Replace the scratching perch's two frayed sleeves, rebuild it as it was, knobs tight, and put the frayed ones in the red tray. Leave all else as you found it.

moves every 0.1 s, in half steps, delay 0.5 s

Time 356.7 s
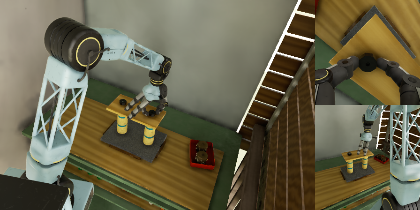C540 R517701475500600500405500469030t500472677i530624658m500526679r470624658e453579395

R500498500500590500500i500492505r500492505
R500498500500592500500i500492505r500492505
R500498500498592501500i500492505r500492505
R500498500498592501500i500492504r500492504
R500498500500592500500
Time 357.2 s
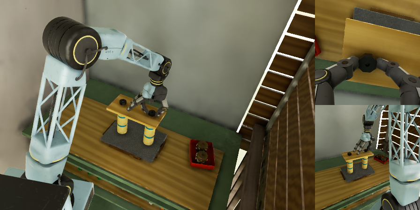C540 R517702475500600500408500540028t500473675i530612667m500524678r470611667e451579396

R500498500499594498500
R500498500499594498500i500496501r500497501
R500498500500592500500
R500498500500592500500
R500498500498592501500
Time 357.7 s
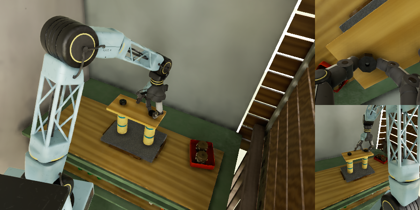C540 R517702475500600500466500594028t500473675i530599675m500524678r470599675e449579399

R500498500498594501500
R500498500500592500500
R500498500500592500500
R500498500500592500500
R500498500498594501500e481506517
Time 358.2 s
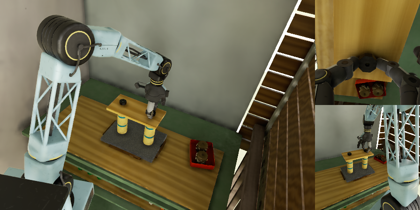C540 R517702475500600500546500589028t500473675i530594676m500524678r470595676e446579401

R500498500498594501500
R500498500498592501500
R500498500500592500500
R500498500500592500500
R500498500500594500500
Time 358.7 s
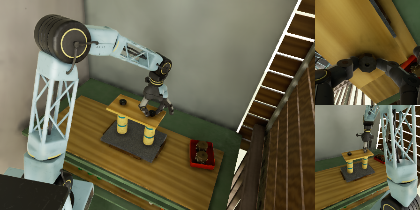C540 R517702475500600501596500527028t500473675i530594676m500524678r470595676e442580404

R501498502500594500500
R501498502498594501500
R501498502498594501500
R501498502500596500500
R500498500500598500500
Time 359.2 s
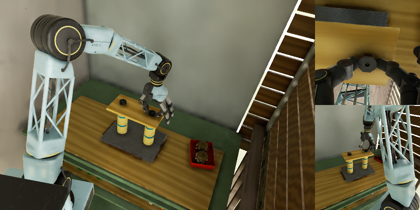C540 R517702475500600500585500448028t500473675i530594676m500524678r470595676e438581408

R501498502500598500500e469514531
R501498502500598500500
R501498502500588500500
R503498500500554500500
hold
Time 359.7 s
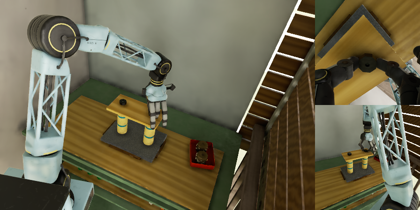C540 R517702475500600500518500402028t500473675i530594676m500524678r470595676e432584414

hold
R500498500500496500500t500524491m500464483
R500498500500494500500t500511496m500483494
R500498500500492500500t500499500m500499500
R500498500500490500500m500501500
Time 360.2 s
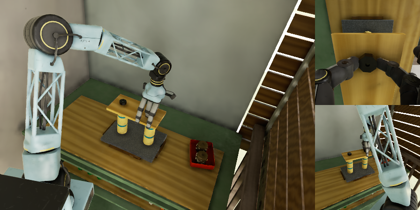C540 R517702475500600500452500412028t500473675i530594676m500525678r470595676e426587420

R500498500502490499500t500499500
R502498499502486499500
R502500499500456500500t500498500i500502499m500501500r500502499
R500500500500422500500t500494500i500507497m500505500r500507497
R500500500500404500500t500489500i500515492m500510500r500516491
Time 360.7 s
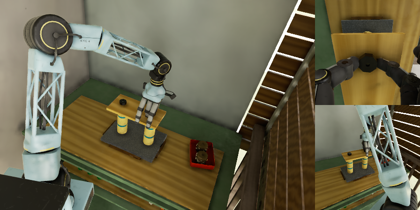C540 R517702475500600500455500411031t500472676i530594676m500527678r470595676e427586420

R499498498500402500500t500492500i500522487m500509499r500517490
R500500500500402500500t500496500i500519488m500504499r500516489
R500500500501402502500i500515490r500513490
R500498500501404502500i500508493m500499500r500510492
R500498500501406502500i500505496
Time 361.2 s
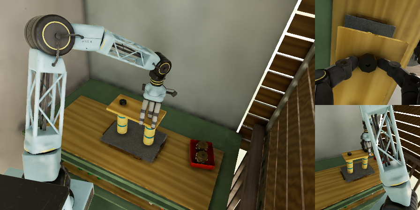C540 R517702475500600500493500400039t500468676i530598674m500531679r470599674e431584415

R500500500502408499500r500504497
R499500498502408499500r500503498
R499498498500408500500
R500498500500408500500
R501500502500408500500
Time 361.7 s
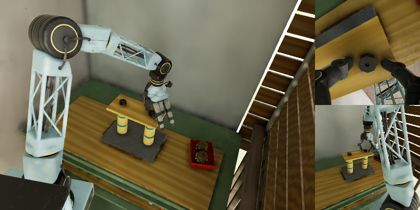C540 R517701475500600500572500430051t500462676i530622659m500536678r470621659e438582409

R500500500501408502500
R500500500501408502500
R500500500500408500500
R500500500502408499500
R499498498500408500500
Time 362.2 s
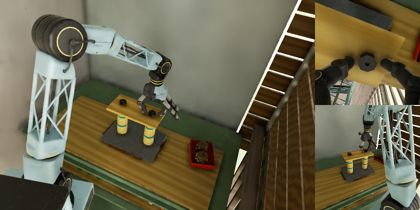C540 R517701475500600500600500505051t500462676i530624657m500536678r470625657e442580404

R500500497500408500500
R500500500500408500500
R500500500501408502500
R500498500500408500500
R500500500500408500500
